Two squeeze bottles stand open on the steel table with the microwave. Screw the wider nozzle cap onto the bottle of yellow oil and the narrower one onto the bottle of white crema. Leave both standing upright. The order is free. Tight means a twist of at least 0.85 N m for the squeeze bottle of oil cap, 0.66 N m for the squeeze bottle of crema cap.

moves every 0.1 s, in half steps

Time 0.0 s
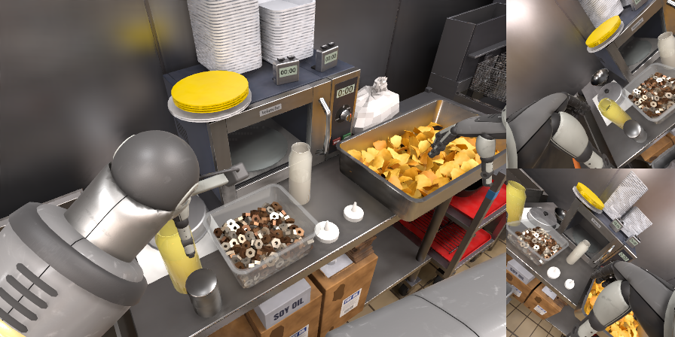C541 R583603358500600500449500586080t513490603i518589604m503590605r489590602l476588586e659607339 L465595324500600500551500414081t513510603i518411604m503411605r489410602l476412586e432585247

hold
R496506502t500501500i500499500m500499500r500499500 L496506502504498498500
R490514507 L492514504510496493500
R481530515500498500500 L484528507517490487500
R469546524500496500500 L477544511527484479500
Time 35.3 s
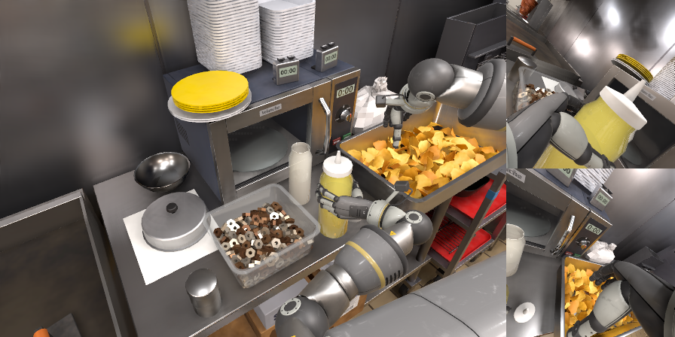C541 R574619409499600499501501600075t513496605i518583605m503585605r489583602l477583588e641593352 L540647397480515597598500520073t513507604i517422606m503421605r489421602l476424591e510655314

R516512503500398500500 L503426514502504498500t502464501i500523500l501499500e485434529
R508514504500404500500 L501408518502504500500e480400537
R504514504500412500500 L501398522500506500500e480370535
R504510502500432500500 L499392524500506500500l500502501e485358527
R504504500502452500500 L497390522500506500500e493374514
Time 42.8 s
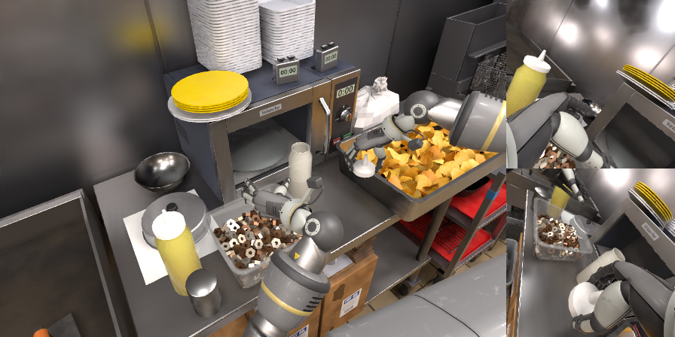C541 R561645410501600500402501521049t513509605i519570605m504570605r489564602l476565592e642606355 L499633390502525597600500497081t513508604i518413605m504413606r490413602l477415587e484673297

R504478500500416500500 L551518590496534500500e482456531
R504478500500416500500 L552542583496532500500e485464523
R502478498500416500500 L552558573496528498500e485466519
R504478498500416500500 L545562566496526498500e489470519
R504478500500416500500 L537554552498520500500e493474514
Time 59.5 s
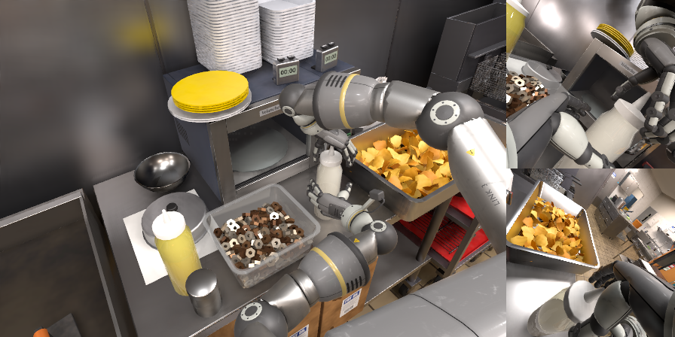C541 R540639413500600500600500497071t512497604i518581605m503581606r489578602l476578591e575582362 L538653404517517597598500483081t512508604i518413605m503413606r490413602l477415587e491654313

R500500500500444500500t501499501i500502500m500503500r500505500 L498502502
R500500502500458500500i500499500m500499500r500503500
R498498500500474502500
R500498498500486502500t500501500
R500500500
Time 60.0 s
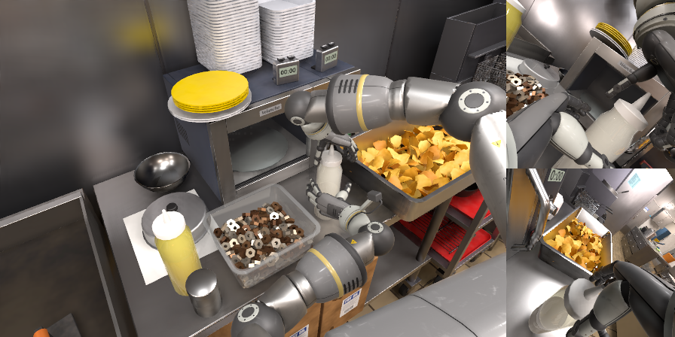C541 R540639413499600500595501532074t513496605i518582605m503583605r489583602l476583589e582579362 L538653404519516597598500481081t512508604i518413605m503413606r490413602l477415587e490655312

L500500500500502500500
L500500500
hold
hold
L500502506
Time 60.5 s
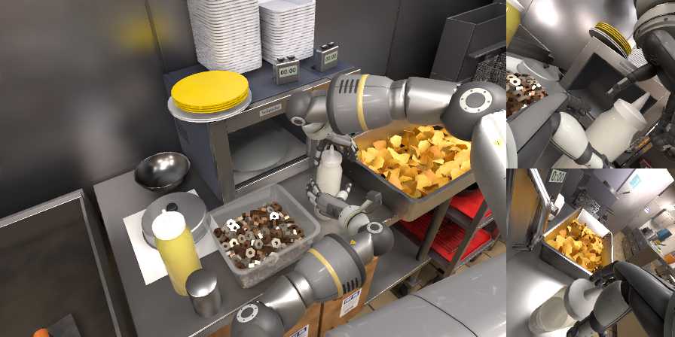C541 R540639413499600500595501532074t513496605i518582605m503583605r489583602l476583589e582579362 L538653404520516597598500480081t512508604i518413605m503413606r490413602l476415587e490655312

R498502502500500498500 L503502514
R498502504 L505502524
R498500506 L506504532t500496501i500501501m500501500r500502500l500502501
R498500506 L506504534t500492501i500505501m500504500r500505500l500505502
R496500506t500501500i500499500m500498500r500498500l501501499 L506504530t500489500i500508500m500508499r500508500l500507503
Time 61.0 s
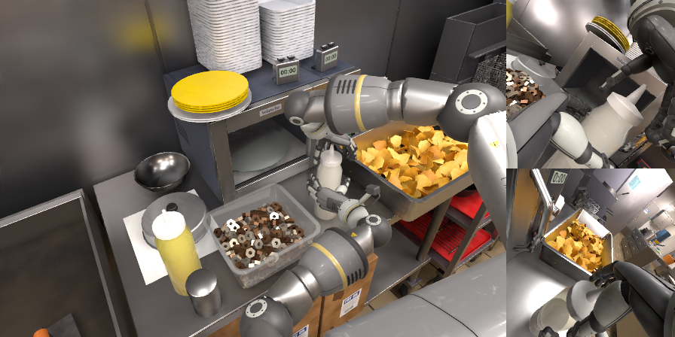C541 R540639414500600500595500532074t513496605i518582605m503583605r489583602l476583589e581579362 L539654411520516597598500480076t513504605i517416606m503415606r490415602l477418589e495653314

Rt500505500i500495500m500495500r500494500l501498501 L505504522t500489500i500508500m500510500r500510500
R500500504t500508500i500492500m500492500r500491500l501495502 L503504514t500497500i500506499m500511500r500506500l500504501
R500500502t500510500i500490500m500490500r500490500l500494503 L502502508i500494499m500501500r500505500
Rt500510500i500490500m500489500r500495500l500493502 Lt500484500i500502501m500502500r500501500l499498499e502492502
Rt500502500i500499500m500501500r500497500l500495501 L502502502500500500500t501469496i500511501m500504500r500503500l499497499
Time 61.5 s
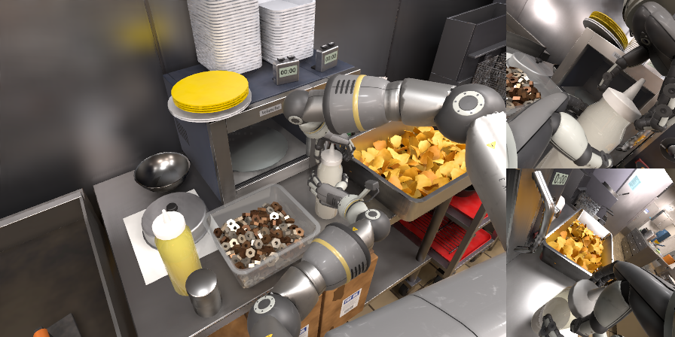C541 R540639415500600500595500532053t513507605i518573605m503572605r490572602l477576591e580580362 L540655415520516597598500480064t513497605i518419606m503422605r490423602l478427592e498652315

Rt500511500i500495500m501500500 Lt502461491i499520500m500510499r500506500l499498500
Rt501525497i499489500m500497499l500499500 L500500500t502464492m500512499l500501500
Rt502532494i499483499m500493499 Li499519500m500513499r500508500l500503501
Rt502529494i499482499m500493499 Lt502464492i500518500
Rt503533490i500475496m500487498r500497500l500497500 Ll500502501
